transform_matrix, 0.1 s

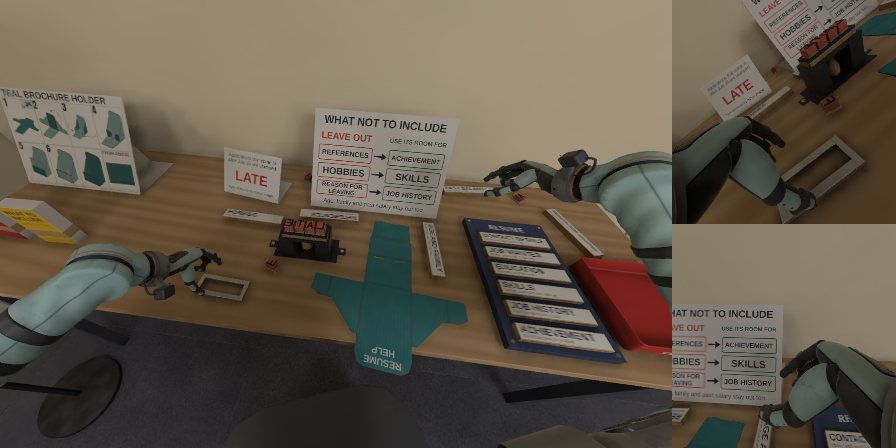R 469 -431 1038, 40 58 -71, 82 -57 -1, 27, tips 13 12 104, 13 66 106, 5 37 62. L 458 210 858, -8 -20 -98, -93 36 0, 44, tips 13 -1 104, 13 -78 106, 5 -37 62. Base. Camera 153 -17 1343, 64 -15 -75, -19 -98 3
right matrix: 0.404 0.824 0.396 0.469 0.581 -0.566 0.585 -0.431 0.706 -0.006 -0.708 1.038; gripper: 0.027; thumb: 0.013 0.012 0.104; index: 0.013 0.066 0.106; middle: 0.005 0.037 0.062
left matrix: -0.352 -0.933 -0.078 0.458 -0.910 0.361 -0.203 0.210 0.217 -0.001 -0.976 0.858; gripper: 0.044; thumb: 0.013 -0.001 0.104; index: 0.013 -0.078 0.106; middle: 0.005 -0.037 0.062
base: 0.000 0.000 0.000

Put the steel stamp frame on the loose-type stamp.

right matrix: 0.405 0.824 0.396 0.468 0.581 -0.566 0.585 -0.432 0.706 -0.007 -0.708 1.038; index: 0.013 0.067 0.105
left matrix: -0.349 -0.934 -0.080 0.458 -0.913 0.358 -0.197 0.210 0.213 0.004 -0.977 0.858; gripper: 0.045; thumb: 0.013 -0.001 0.105; middle: 0.005 -0.037 0.061
